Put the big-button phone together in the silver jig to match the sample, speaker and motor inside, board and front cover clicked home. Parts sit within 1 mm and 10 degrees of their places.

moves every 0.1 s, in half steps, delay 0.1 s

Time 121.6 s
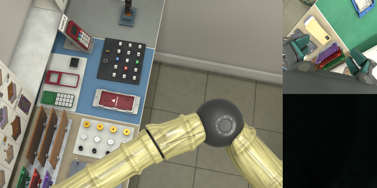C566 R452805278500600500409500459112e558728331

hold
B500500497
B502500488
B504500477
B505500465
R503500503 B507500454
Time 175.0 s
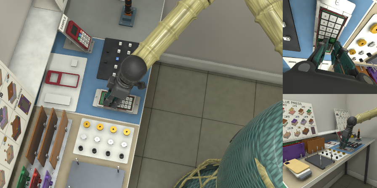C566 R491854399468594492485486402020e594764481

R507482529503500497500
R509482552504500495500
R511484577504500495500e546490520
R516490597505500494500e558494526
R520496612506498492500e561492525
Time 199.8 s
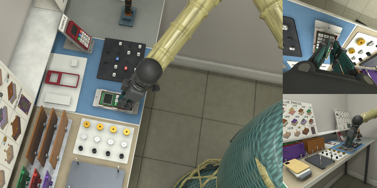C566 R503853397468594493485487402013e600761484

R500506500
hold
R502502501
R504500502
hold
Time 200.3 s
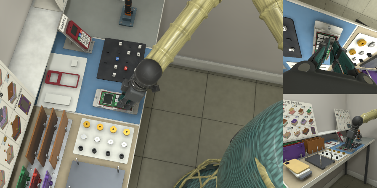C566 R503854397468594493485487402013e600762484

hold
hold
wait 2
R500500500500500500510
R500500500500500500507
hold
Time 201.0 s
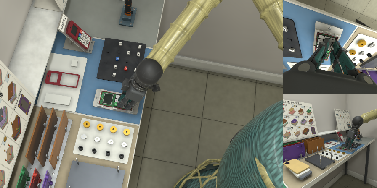C566 R503854397468594493485487402020e600762484

hold
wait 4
R498490505
R494482517501500498500
R487478544504500495500e515482505
R480480574505500494500e525486509
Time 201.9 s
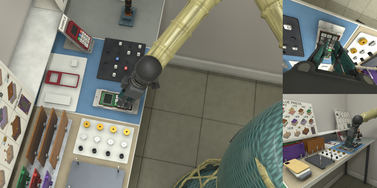C566 R503851400469595493485488402020e601760484

R472488601506498492500e530488511
R465498622507498490500e525492509
R463506630508498488500e514494504
R465510627509500489500e507500503
R470516611509500491500
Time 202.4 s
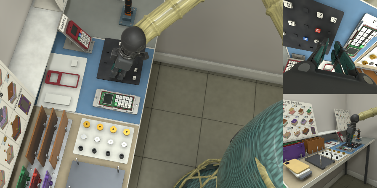C566 R494850434479598499485496401020e607758487

R475520590508500493500
R483520558
R491518531503500497500
R498516510
R499512502
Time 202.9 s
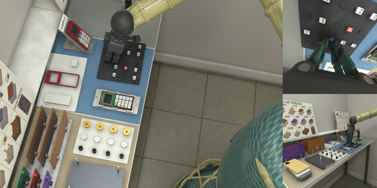C566 R490855448483599502485500401020e606760487

R499506497502500501500
hold
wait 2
R500500500
hold
hold
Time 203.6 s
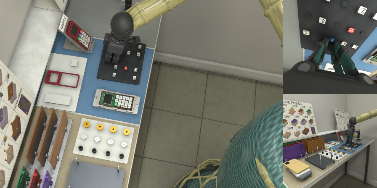C566 R490856448483599503485500401020e606760486

R500500500500500500487
hold
hold
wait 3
R501492494
R500482485497500503500
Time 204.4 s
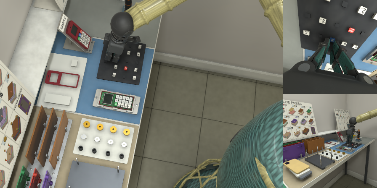C566 R490856448483599503485500401013e606760486

R500474461495500506500
R503470425491500509500
R505472391489500510500e495498498
R505478366485502513500e486508496
R503490366484502512500
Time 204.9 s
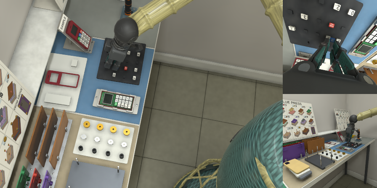C566 R490849429476597496485493401013e605759486

R504500375484500512500
R503510405487500510500
R504516443492500507500
R501516474
R500510489497500501500
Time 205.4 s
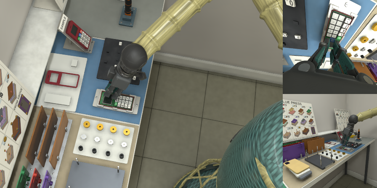C566 R491851404467594487486481403013e599763484

hold
hold
hold
hold
R499504502
R500508500
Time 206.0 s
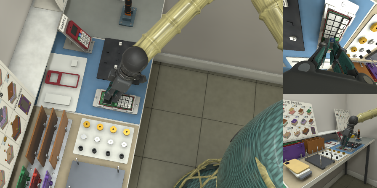C566 R491852404467593486486481403013e599763484

R500508500
R500506500
R500504500
hold
R502502501
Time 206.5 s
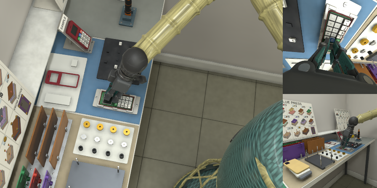C566 R491853404467593486486481403013e599764484

hold
R502500501
hold
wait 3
R500500500500498500510
R500500500500498500507
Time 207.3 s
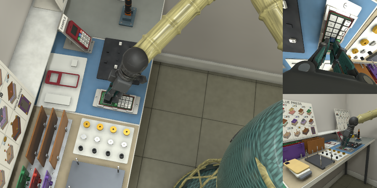C566 R491854404467593486486481403013e599764484

hold
hold
hold
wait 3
R503488503503500499500e505500502
R509478515503500497500e510488502
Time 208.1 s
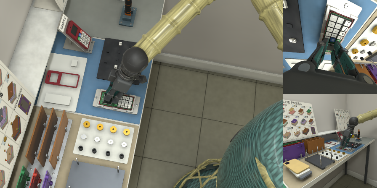C566 R492854404467593486486481403020e600764484

R522478543508500493500e524472506
R535482568511500490500e542470514
R547494591514500489500
R551504602515500487500
R549516596514498484500
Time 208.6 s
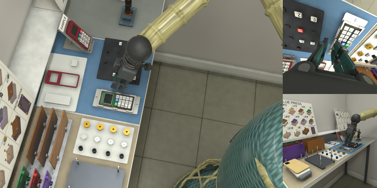C566 R500850421474596495485491402020e611757488

R540522582513498486500e536496512
R528526554510500492500
R516522527507500494500
R507516510
R499512502
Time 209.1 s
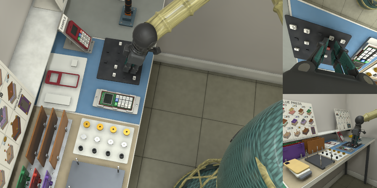C566 R508855436482598503486500401020e617757490

R500508500
hold
hold
hold
hold
R498500499500500500487
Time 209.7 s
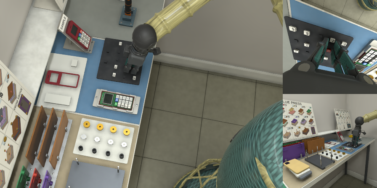C566 R508856437483598503486501401020e616758490

hold
hold
hold
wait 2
R499494497
R497484492497500501500
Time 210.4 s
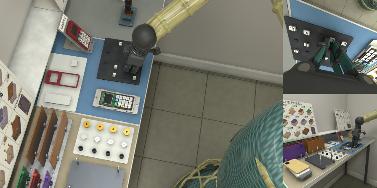C566 R508856436483598503486501401013e616758490

R489474471494502504500
R477470444490502508500
R467472417488500512500
R460478399485500513500e459516488
R459490396485502515500
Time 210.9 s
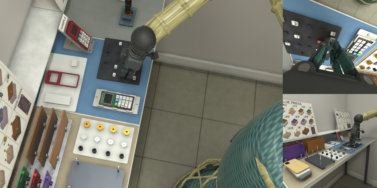C566 R503849423476597496486492401013e610757488

R462502404485502513500
R469510427486500511500
R483516455490500508500
R493514481
hold
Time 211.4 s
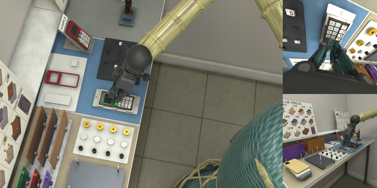C566 R495851404468594486485481403013e602762485

hold
hold
hold
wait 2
R498504499
R498508499
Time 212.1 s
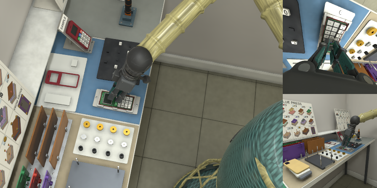C566 R495852403467593486486480403013e602763485

R498508499
R500506500
R501504498
R501502498
R502502501
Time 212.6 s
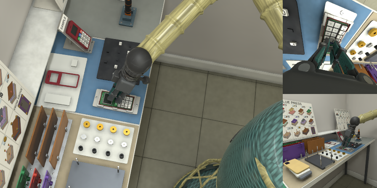C566 R494854403467593486486480403013e601764485

hold
hold
hold
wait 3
R500500500500500500510
R500500500500500500507
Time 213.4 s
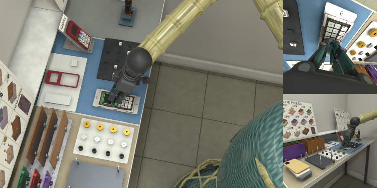C566 R495854403467593485486480403013e601764485

hold
hold
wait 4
R500488504503500499500e504498502
R497478516503500497500
R492476547508500493500
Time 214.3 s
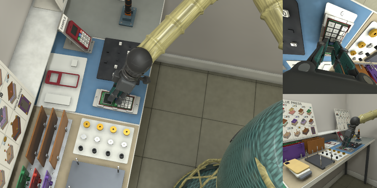C566 R495852404467594486486481403020e602763485

R485482577511498490500
R481494601515498487500
R479506611515500487500e503488499
R479516605515500487500e496498498
R484522589514498489500e489500495
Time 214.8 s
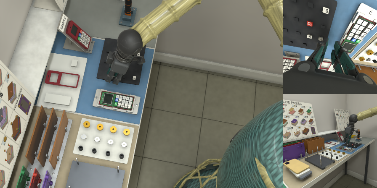C566 R490850428477597496485493401020e603758485

R489522559510500492500e487500494
R495520531509500495500e489504495
R497516512e494510499
R498514504e497510501
Re495500498
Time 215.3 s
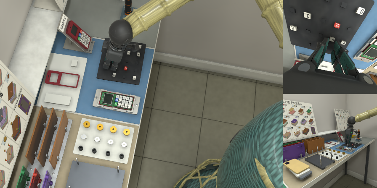C566 R488855439483598503486500401020e601760485

hold
hold
hold
hold
R501500498500500500487
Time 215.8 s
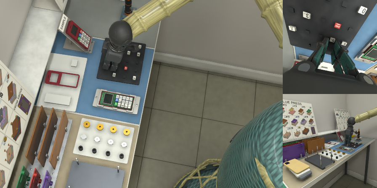C566 R488856439483598503486501401020e601760484

hold
hold
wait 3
R500498500
R501490494497500501500
R504478482497500503500
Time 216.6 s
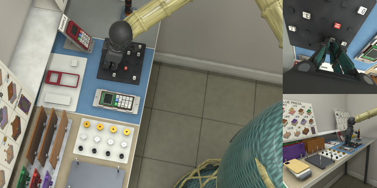C566 R488856439483598503486500401013e601759484

R512470453492502507500
R519470423489502510500
R525474400486500511500e511502505
R528482388484500512500e508512506
R529496390484500512500e503516503
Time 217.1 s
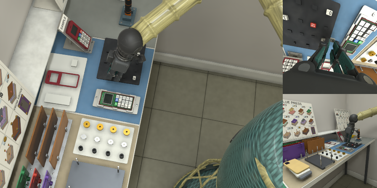C566 R494849418473596493485489402013e604758486

R525506406486500511500e496520500
R516514435490500508500e496522500
R508516467493500506500e499520502
R504512486
hold
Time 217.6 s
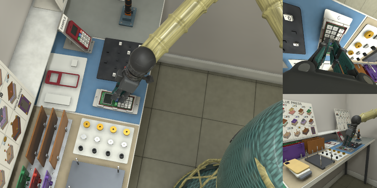C566 R498851403467593486486480403013e603762486

hold
hold
hold
R500504500
R501508498
R501510498
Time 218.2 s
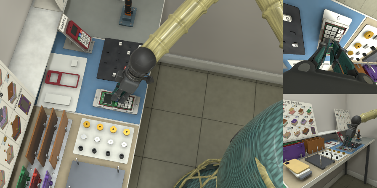C566 R498852403467593486486480403013e603763486

R500508500500502500500
hold
R500502500
R502502501
hold
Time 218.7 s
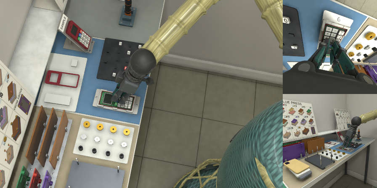C566 R498854403467593486485480403013e603764486

R502500501
hold
hold
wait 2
R500498500500500500510
R500498500500500500507
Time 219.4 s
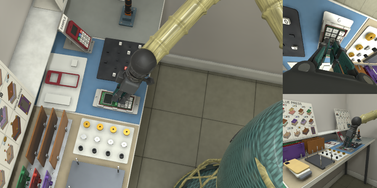C566 R498854403467593486485480403019e603764486

hold
hold
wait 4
R502492505501500498500
R505482518503498497500
R510478546506498496500
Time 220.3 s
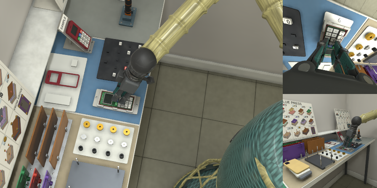C566 R499852405468594487485481403020e605762486

R519482574508500493500e545480516
R526488604509500491500e556484516
R530498623512498488500e561482516
R531506630514498489500e559488515
R530510629514500489500e553490513
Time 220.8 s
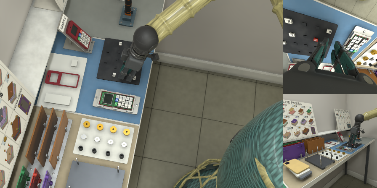C566 R506850433476597495485491401020e620757491

R528518613512500488500e540496509
R523522591509500489500e525506507
R512518560508500493500e515502505
R506518531
R502516510
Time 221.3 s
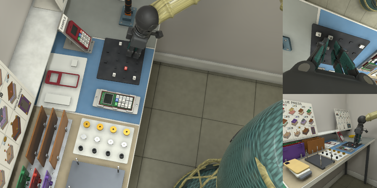C566 R511855454483599502485499401020e626758492

R499510502503500499500
R500506500
hold
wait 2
R499500497
hold
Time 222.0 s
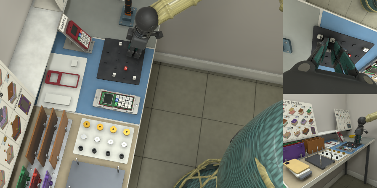C566 R511856454483599503485500401020e626758492

hold
R500500500
R500500500500500500487
hold
hold
hold
